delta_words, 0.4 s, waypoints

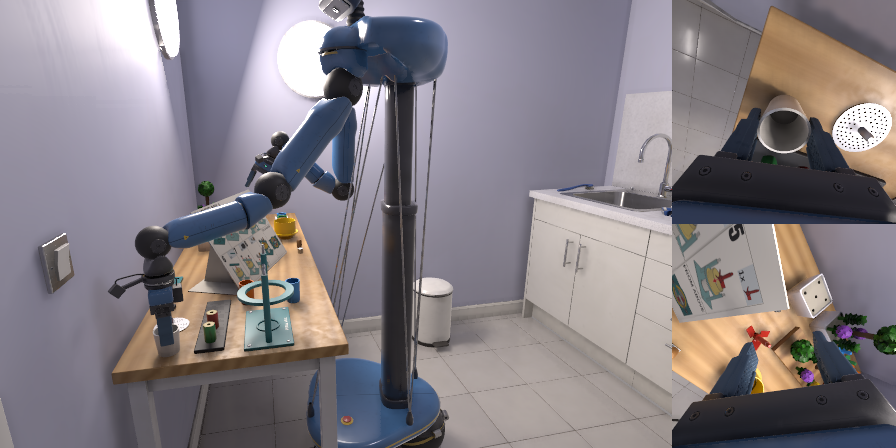R -337 267 1627, -50 87 0, -85 -49 20, 70. L -410 477 838, 0 100 -1, -40 1 92, 57. Base. Camera 526, -1 25 97, 100 2 0

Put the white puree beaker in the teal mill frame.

R right 0 L right 2 up 17 near 2 tipleft 1 close 6
